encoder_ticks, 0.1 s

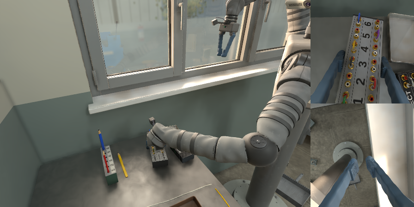R joints 167 2 -137 106 -27 67 149, 390 26 1213, 9 13 -99, 85 -53 1, 18. L joints 16 64 -21 78 118 -68 139, 555 485 811, 44 -47 -76, -72 -69 0, 74. Camera 137 1042 1428, 52 -71 -47, -82 -57 -5
3949,2066,484,3256,1739,2806,3746,18,2233,2772,1811,2941,3396,1272,3628,74

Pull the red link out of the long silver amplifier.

3950,2066,484,3257,1739,2806,3746,18,2240,2791,1812,2961,3405,1264,3651,65
